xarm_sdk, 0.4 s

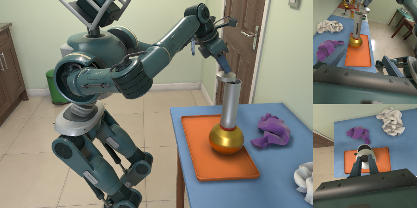R 537 -113 348, 49 21 -84, 38 -92 -1, 20. L 468 201 300, 9 -89 -45, -99 -11 1, 110. Base. Camera 483 -1000 672, -18 86 -47, 98 20 -2
right.set_servo_cartesian([537.1, -112.5, 347.5, -179.4, -32.4, 22.1])
right.set_gripper_position(156)
left.set_servo_cartesian([468.1, 201.4, 300.4, 179.2, -62.9, -83.2])
left.set_gripper_position(850)
base.move(0.0, 0.0, 0.0)

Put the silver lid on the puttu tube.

right.set_servo_cartesian([563.1, -99.2, 342.2, -179.8, -32.7, 22.3])
right.set_gripper_position(2)
left.set_servo_cartesian([468.1, 201.5, 300.3, 179.2, -62.9, -83.2])
